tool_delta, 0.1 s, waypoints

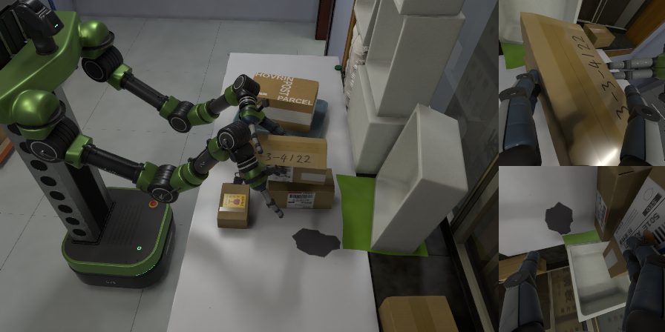R 84 892 731, 61 78 11, 5 -18 98, 126, tips 0 -75 146, 12 72 145, -12 71 148. L 69 854 906, 58 45 -68, -61 -31 -73, 126, tips 0 75 145, 12 -70 148, -12 -70 148. Camera 1845, -1 73 69, 100 1 0

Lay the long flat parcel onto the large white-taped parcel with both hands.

R492581511500500500500i500519493m500531482 L508454460493500501487i500521505m500525505
